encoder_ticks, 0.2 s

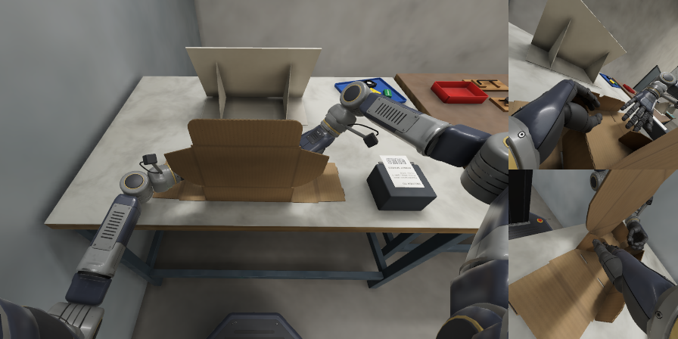R joints 32 86 -98 55 130 -82 -97, 533 -148 818, 1 4 -100, -39 92 3, 29, tips 56 104 74, 27 143 98, 4 153 102, -17 145 98, -40 123 85. L joints 59 30 -66 83 105 -49 -2, 539 85 851, -2 -97 -22, -99 5 -13, 12, tips 18 -34 124, 24 -61 126, 8 -61 125, -10 -41 65, -21 -40 58. Torso joints 469. Base. Head 0 50. Camera 109 -1 1326, 64 0 -77, 0 -100 0
2417,3023,934,2674,3528,1116,950,29,56,104,74,27,143,98,4,153,102,-17,145,98,-40,123,85,2715,2385,1297,2988,3241,1495,2024,12,18,-34,124,24,-61,126,8,-61,125,-10,-41,65,-21,-40,58,469,0,0,2048,2049,2616

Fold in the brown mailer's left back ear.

2471,3067,915,2749,3545,1171,1052,29,56,104,74,27,144,95,4,153,102,-18,145,98,-40,123,85,2716,2370,1298,2978,3248,1492,2013,15,15,-31,124,24,-61,125,6,-60,125,-10,-41,65,-21,-40,58,468,0,0,2048,2049,2615
